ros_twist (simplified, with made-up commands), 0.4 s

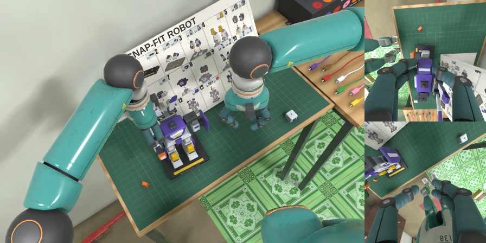R 398 -102 238, -1 0 -100, -48 -88 1, 25, tips 0 -21 145, 12 21 147, -12 20 146. L 514 92 221, -2 0 -100, 100 -10 -2, 24, tips 0 19 145, 12 -22 146, -12 -21 146. Base. Camera 142 136 898, 46 -16 -88, -52 -84 -12

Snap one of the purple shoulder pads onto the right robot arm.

right_twist: {linear: {x: 0.000, y: 0.000, z: 0.000}, angular: {x: 0.00, y: 0.00, z: 0.00}}
right_gripper: {position: 0.025}
right_thumb: {thumb_x: 0.000, thumb_y: 0.000, thumb_z: 0.000}
right_index: {index_x: 0.000, index_y: 0.000, index_z: 0.000}
right_middle: {middle_x: 0.000, middle_y: 0.000, middle_z: 0.000}
left_twist: {linear: {x: -0.002, y: 0.002, z: -0.015}, angular: {x: 0.00, y: 0.00, z: 0.00}}
left_gripper: {position: 0.009}
left_thumb: {thumb_x: 0.000, thumb_y: 0.000, thumb_z: 0.000}
left_index: {index_x: 0.000, index_y: 0.000, index_z: 0.000}
left_middle: {middle_x: 0.000, middle_y: 0.000, middle_z: 0.000}
cmd_vel: {linear: {x: 0.000, y: 0.000}, angular: {z: 0.000}}
